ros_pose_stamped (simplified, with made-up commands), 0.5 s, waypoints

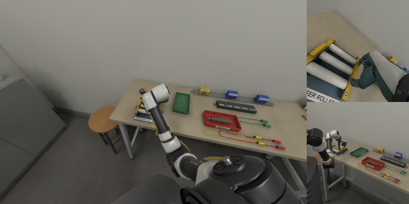R 502 -344 911, 0 0 -100, 73 -68 0, 34, tips 15 12 125, 15 76 125, 6 45 62, -10 42 56, -22 41 51. Base. Head -30 42. Camera 85 -45 1440, 61 -37 -70, -50 -87 2
pose: {position: {x: 0.5019, y: -0.3435, z: 0.9106}, orientation: {x: -0.916, y: -0.400, z: 0.000, w: 0.000}}
gripper: {position: 0.0342}
thumb: {thumb_x: 0.0146, thumb_y: 0.0117, thumb_z: 0.1246}
index: {index_x: 0.0148, index_y: 0.0765, index_z: 0.1252}
middle: {middle_x: 0.0064, middle_y: 0.0454, middle_z: 0.0623}
ring: {ring_x: -0.0099, ring_y: 0.0420, ring_z: 0.0563}
little: {little_x: -0.0216, little_y: 0.0414, little_z: 0.0510}
base: {forward: 0.0000, left: 0.0000, turn_left: 0.000}
head: {pan: -0.522, tilt: 0.734}

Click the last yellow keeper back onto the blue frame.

pose: {position: {x: 0.4951, y: -0.3454, z: 0.9456}, orientation: {x: -0.915, y: -0.404, z: 0.001, w: 0.001}}
gripper: {position: 0.0511}
thumb: {thumb_x: 0.0146, thumb_y: 0.0019, thumb_z: 0.1246}
index: {index_x: 0.0148, index_y: 0.0916, index_z: 0.1253}
middle: {middle_x: 0.0064, middle_y: 0.0442, middle_z: 0.0734}
ring: {ring_x: -0.0098, ring_y: 0.0408, ring_z: 0.0626}
little: {little_x: -0.0216, little_y: 0.0392, little_z: 0.0562}
base: {forward: -0.0001, left: 0.0005, turn_left: 0.000}
